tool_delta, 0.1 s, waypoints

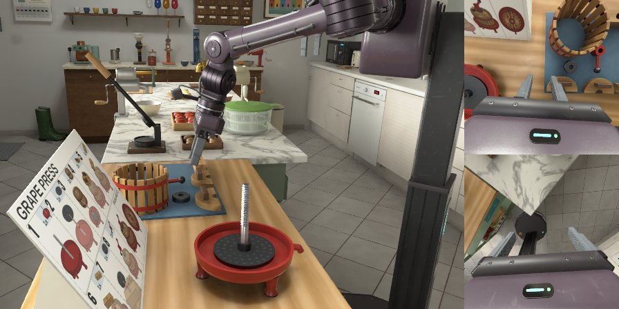R 312 105 1649, 0 100 0, 56 0 83, 110. L -87 325 969, -28 96 -4, -14 0 99, 36. Base. Camera 500, 1 31 95, 100 -3 0

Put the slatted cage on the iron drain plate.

R500500500500500500500 L534553504493487528500 B500500500
